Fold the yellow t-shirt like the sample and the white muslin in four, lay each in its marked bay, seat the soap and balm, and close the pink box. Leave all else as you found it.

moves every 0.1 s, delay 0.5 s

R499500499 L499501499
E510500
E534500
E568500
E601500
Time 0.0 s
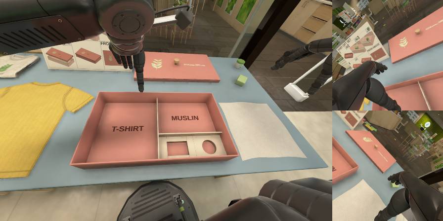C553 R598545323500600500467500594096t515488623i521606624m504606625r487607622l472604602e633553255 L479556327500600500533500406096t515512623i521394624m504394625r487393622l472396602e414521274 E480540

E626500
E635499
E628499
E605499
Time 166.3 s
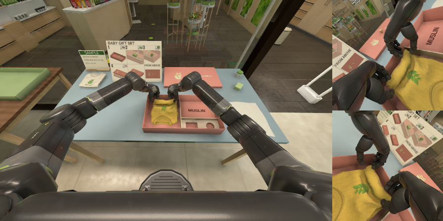C553 R509633377494599492447504585025t515527624i521567625m504567625r487567622l472569609e575598302 L479633377506600492448496415026t515474624i521433625m504433625r488433622l472431609e408584305 E500552

R500488493 L500488492502500500500
R501490493502500500500 L500490493502500500500
R500492494 L500492494
R500496495 L500496496501500500500
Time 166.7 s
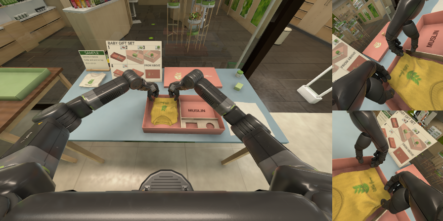C553 R509628376495600496447501585025t515527624i521567625m504567625r487567622l472569609e578596302 L478628376506600496447500415026t515474624i521433625m504433625r488433622l472431609e404582304 E500552

hold
hold
hold
R497502498501497500500t500497500i500503500m500502500r500502500l500503500 L495497497500501501500
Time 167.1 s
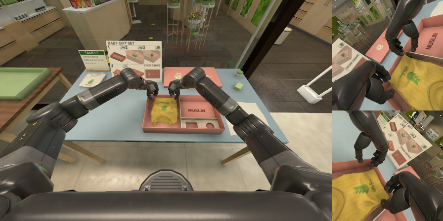C553 R509623374495600499447498585025t515527624i521567625m504567625r487567622l472569609e580596302 L478623373506600500448503415026t515474624i521433625m504433625r488433622l472431609e402581303 E500552

R493503495501493499500t500492500i500508500m500508500r500508500l500508500 L490493494500502502500
R490505493500491498500t500487500i500513500m500513500r500511500l501511500 L485489493500502502500
R489505492500490498500t500484500i500515500m500515500r500512500l501513500 L484489492500502502500
R488508492501489498500m500511500r500511500 L482489491500502502500
R488509492501488498500 L481488490499503502500
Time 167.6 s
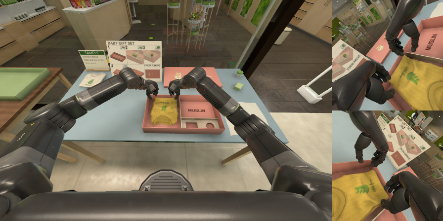C553 R509622373495600500447498585025t515527624i521567625m504567625r487567622l472569609e580596301 L478622373506600500448503415026t515474624i521433625m504433625r488433622l472431609e401581303 E500552

R488511492500487498500l500502500 L479488490499503502500
R490512492500487499500l499502500 L479488490500502502500
R491515491500487499500 L480490489
R492516491500487500500l500501500 L480490489
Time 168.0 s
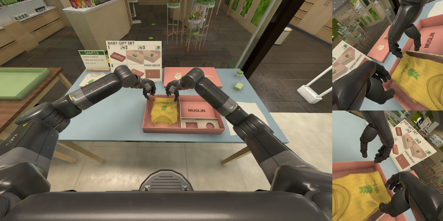C553 R506623370497600500437499578055t515512625i521582626m504582626r487580622l473584609e579596302 L472618370503600500445502416026t515474624i521433625m504433625r488433622l472431609e396578300 E500552

R492517492500487500500 L481491489
R493519493500487500500 L481492489
R494520493500488500500 L483493489
R496521494500489500500 L485495490
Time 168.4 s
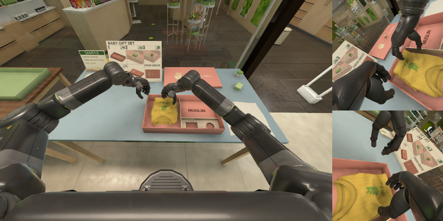C553 R502627368500600500426500567062t515508624i521585625m504586625r487585622l473587609e577596302 L465613367501600500443500418026t515474624i521433625m504433625r488433622l472431609e391575297 E500552

R497521495500490500500 L487496491
R498520496500491500500 L488496492
R498518496501492500500 L490497492
R499516497501493500500 L492498494
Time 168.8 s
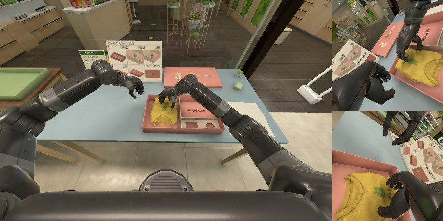C553 R498633365500600500415500552062t515508624i521585625m504586625r487585622l473588609e576598302 L457609363500600500443500418026t515474624i521433625m504433625r488433622l472431609e384573292 E500552

R500510497 L496499495
hold
hold
hold
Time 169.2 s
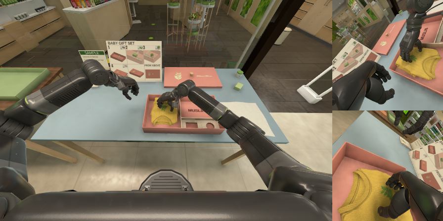C553 R497641363500600500408500540062t515508624i521585625m504586625r487585622l473588609e574600301 L451607359500600500443500418026t515474624i521433625m504433625r488433622l472431609e380571288 E500552

hold
hold
R500501500
R501502500
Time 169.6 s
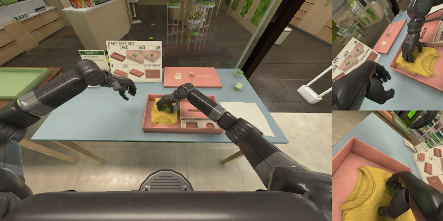C553 R497645362500600500406500534062t515508624i521585625m504586625r487585622l473588609e573601300 L449607358500600500443500418026t515474624i521433625m504433625r488433622l472431609e378571286 E500552

hold
hold
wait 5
R500502499
hold
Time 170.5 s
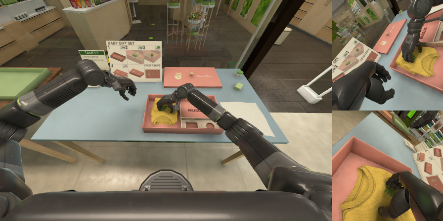C553 R497646362500600500406500534062t515508624i521585625m504586625r487585622l473588609e573601300 L449607358500600500443500418026t515474624i521433625m504433625r488433622l472431609e378571286 E500552

R500503499
hold
R501502500
R501502500
hold
R500502499
hold
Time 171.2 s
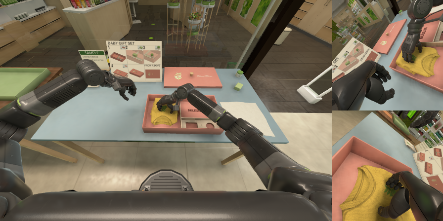C553 R497646362500600500406500534062t515508624i521585625m504586625r487585622l473588609e573601300 L449607358500600500443500418026t515474624i521433625m504433625r488433622l472431609e378571286 E500552

R500502499m501499500
Rm500499500
R500502500
hold
R501502500
hold
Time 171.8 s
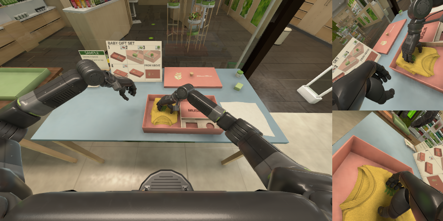C553 R497647362500600500406500534062t515508624i521585625m504586625r487585622l473588609e573601300 L449607358500600500443500418026t515474624i521433625m504433625r488433622l472431609e378571286 E500552

hold
R500501498i499501500
R500501497
R500502496t501501500
R501502495
R501502495
R501502494
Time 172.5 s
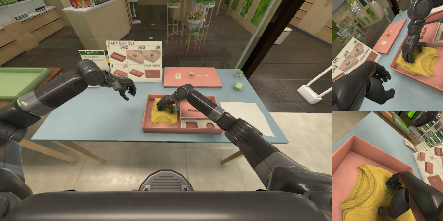C553 R497647363500600500406500534062t515508624i521585625m504585625r487585622l473588609e573601300 L449607358500600500443500418026t515474624i521433625m504433625r488433622l472431609e378571286 E500552

R500502494i501500500m501500500
R500501493499500500500t501499500
R500501493
R500502494
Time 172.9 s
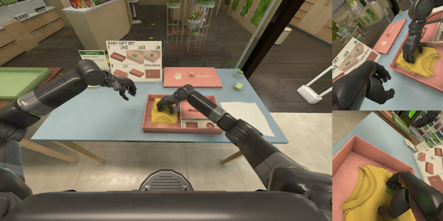C553 R497647361500600500406500534062t515508624i520586625m504585625r487585622l473588609e573602300 L449607358500600500443500418026t515474624i521433625m504433625r488433622l472431609e378571286 E500552

R500502495
R500501496
R501501496
Rm499501500
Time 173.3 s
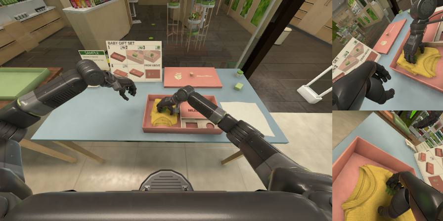C553 R497647359500600500406500534062t515509624i521586625m504585625r487585622l473588609e575602298 L449607358500600500443500418026t515474624i521433625m504433625r488433622l472431609e378571286 E500552

hold
hold
Rt500499500
hold
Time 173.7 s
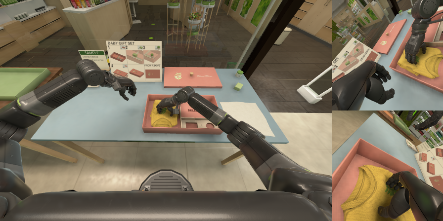C553 R497647358500600500406500534062t515508624i521586625m504585625r487585622l473588609e575603298 L449607358500600500443500418026t515474624i521433625m504433625r488433622l472431609e378571286 E500552

R500500500m500500499 L499500500
R500496500500501501500 L495499500
R500492499m500499500 L491498500
R500490499500502500500 L488497499
R500488499500503500500 L487496499
R499487500500504500500 L486496500e494493494
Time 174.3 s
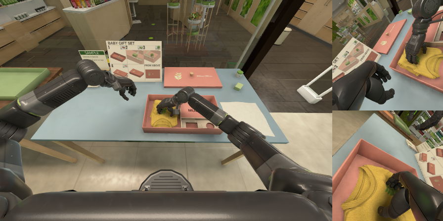C553 R497647357500600500406500534062t515508624i521586625m504586625r487586622l473588609e575603298 L449606358500600500443500418026t515474624i521433625m504433625r488433622l472431609e378571286 E500552

R499487500501504500500 L486496500e494492494
R498488499501505500500 L485496499
R498489499500506500500 L486497499
R498491499500507500500 L486497499
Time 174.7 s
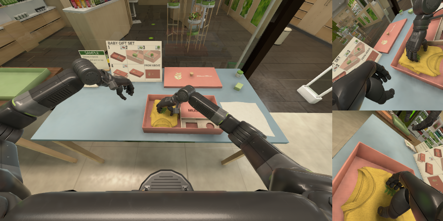C553 R496644357500600499407500537063t515508624i521586625m504585625r487586622l473588609e576602298 L445605358500600500443500418026t515474624i521433625m504433625r488433622l472431609e376570283 E500552

R497492500500508500500 L487498500
R496493499500510500500 L487498500
R494494499500511501500 L488498500
R493495498500512501500 L488498499
